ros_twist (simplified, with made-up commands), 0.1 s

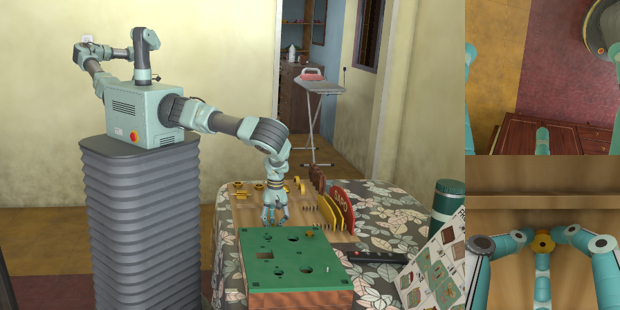R 241 -467 24, 0 0 -100, -30 96 0, 21, tips 0 -18 146, 17 9 146, -16 9 146. L 361 502 338, 0 0 -100, 0 -100 0, 142, tips 0 82 147, 71 -41 147, -71 -41 147. Base. Camera -886 -1298 737, 70 65 -30, 68 -73 1

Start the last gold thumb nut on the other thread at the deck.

right_twist: {linear: {x: 0.000, y: -0.001, z: 0.087}, angular: {x: 0.00, y: 0.00, z: 0.00}}
right_gripper: {position: 0.006}
right_thumb: {thumb_x: 0.000, thumb_y: 0.000, thumb_z: 0.000}
right_index: {index_x: 0.000, index_y: 0.000, index_z: 0.000}
right_middle: {middle_x: 0.000, middle_y: 0.000, middle_z: 0.000}
left_twist: {linear: {x: 0.000, y: 0.000, z: 0.000}, angular: {x: 0.00, y: 0.00, z: 0.00}}
left_gripper: {position: 0.142}
left_thumb: {thumb_x: 0.000, thumb_y: 0.000, thumb_z: 0.000}
left_index: {index_x: 0.000, index_y: 0.000, index_z: 0.000}
left_middle: {middle_x: 0.000, middle_y: 0.000, middle_z: 0.000}
cmd_vel: {linear: {x: 0.000, y: 0.000}, angular: {z: 0.00}}
